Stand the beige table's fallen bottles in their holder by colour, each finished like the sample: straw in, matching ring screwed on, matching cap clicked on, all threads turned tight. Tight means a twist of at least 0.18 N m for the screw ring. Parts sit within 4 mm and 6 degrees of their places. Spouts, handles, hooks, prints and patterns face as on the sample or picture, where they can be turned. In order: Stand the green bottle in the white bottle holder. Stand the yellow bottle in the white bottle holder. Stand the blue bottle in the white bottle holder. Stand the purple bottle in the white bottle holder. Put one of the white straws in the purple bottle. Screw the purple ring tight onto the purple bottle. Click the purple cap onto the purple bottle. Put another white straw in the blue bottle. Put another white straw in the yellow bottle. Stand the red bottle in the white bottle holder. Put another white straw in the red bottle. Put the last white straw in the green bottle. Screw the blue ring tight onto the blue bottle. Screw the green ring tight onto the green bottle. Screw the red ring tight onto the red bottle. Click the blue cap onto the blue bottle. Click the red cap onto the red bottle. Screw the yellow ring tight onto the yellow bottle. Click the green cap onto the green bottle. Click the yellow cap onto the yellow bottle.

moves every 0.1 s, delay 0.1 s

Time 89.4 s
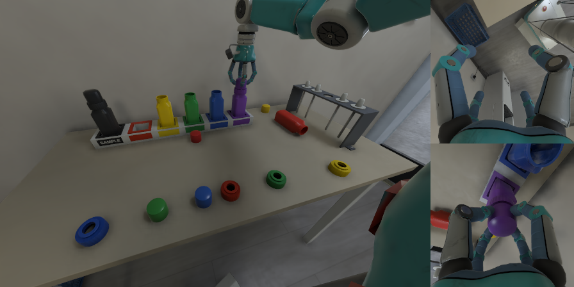C538 R527537402500600502498498600036t500476621i524500621m500525622r475500621e562488338 L396500236500600500581500559100t500557623i557500623m500443623r443500623e378438167 E464538

R501518499
R501519500
R501520500
hold
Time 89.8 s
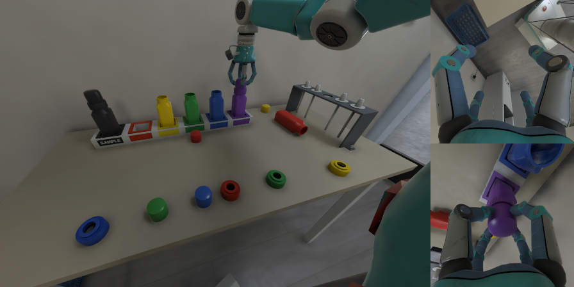C538 R527538402499600502498498600036t500476621i524500621m500525622r475500621e562488339 L396500236500600500581500559100t500557623i557500623m500443623r443500623e378439167 E464538

hold
R501504501t500520490i471500484m500470483r529500484
R501505500t500500501i499500501m500499501r501500501
R501507500t500499500i501500500m500501500r499500500
R502505498
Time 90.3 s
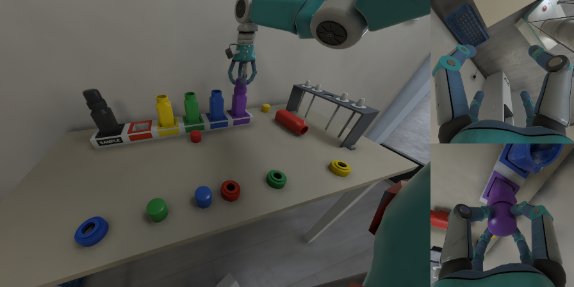C538 R527537402500600502498498600037t500475621i525500622m500526622r474500621e562487338 L396500236500600500581500558100t500557623i557500623m500443623r443500623e378438166 E464538

R501495499t500499500i500500499m500501500r500500499
R500479500t500498500i501500500m500501500r499500500
R500460499t500497500i502500500m500502500r498500500
R505451498t500504500i493500499m500491498r507500499
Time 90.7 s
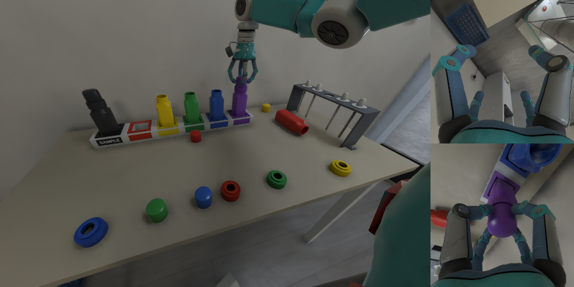C539 R527534401500600501498499600042t500472622i527500622m500528623r472500622e563487338 L396499236500600500581501558100t500557623i557500623m500443623r443500623e378438166 E464538

R526463493t500521491i470500485m500468483r530500485
R548480488499500500500t500534479i456500466m500455464r545500466
R562493485t500499502i502500503m500503503r498500503e561501490
R564498483t500494506i505500507m500505507r495500507e566493485
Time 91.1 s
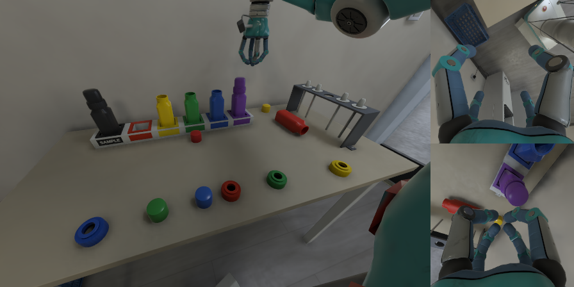C538 R538519399500600501498499600002t500490614i506500612m500506612r494500612e574483338 L396500236500600500581500559100t500557623i557500623m500443623r443500623e378438166 E464538

R564502482t500504501i489500497m500489497r511500497e562492481
R563504483t500493504i511500505m500511505r489500505e554494478
R563505484499499500500r488500505
R564505484t500489505
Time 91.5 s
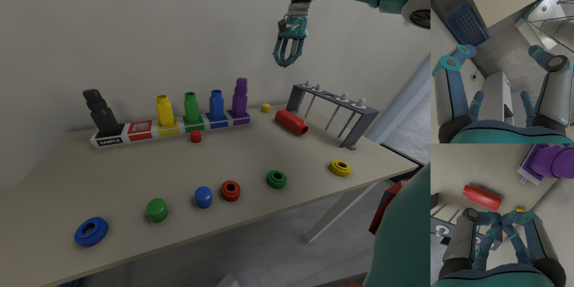C538 R565520392500600501498499600005t500489618i507500617m500508617r493500617e600481330 L396500236500600500581500559100t500557623i557500623m500443623r443500623e378438166 E464538

R564505484499500500500m500508503
R563505484
R563506484
R561509484
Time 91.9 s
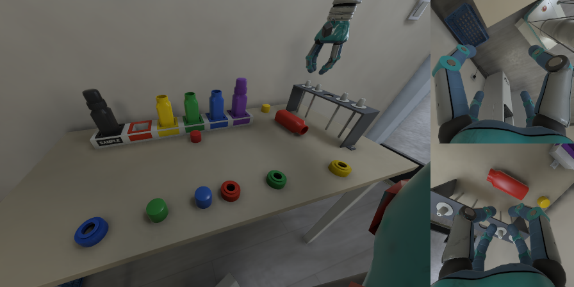C538 R596523384500600500497500600030t500478623i522500623m500522623r478500623e622475315 L396500236500600500581500559100t500557623i557500623m500443623r443500623e378438166 E464538

R553515486499500499500
R543519488
R527520493
R513517496
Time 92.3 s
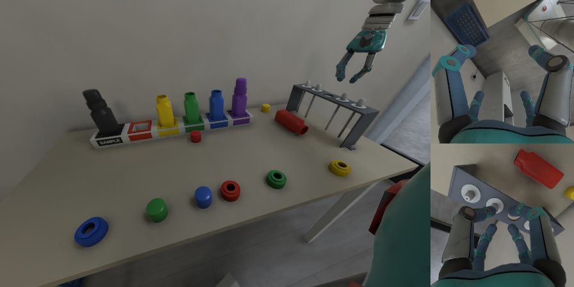C538 R617530379500600499497501600031t500478623i522500623m500522623r478500623e628475308 L396500236500600500581500559100t500557623i557500623m500443623r443500623e378438166 E464538

R504510498
hold
R500499500
hold
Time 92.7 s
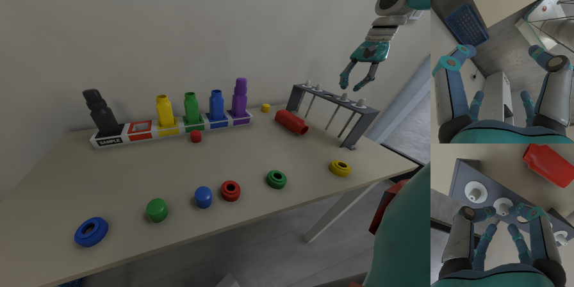C538 R619534379500600499497501600031t500478623i522500623m500522623r478500623e628476308 L396500236500600500581500558100t500557623i557500623m500443623r443500623e378438166 E464538

R500500500
R500508500
R500517500501500500500t500503500i497500500m500497500r503500500
R500519500t500503499i496500499m500495499r505500499
R500517500t500502500i497500500m500497500r503500500
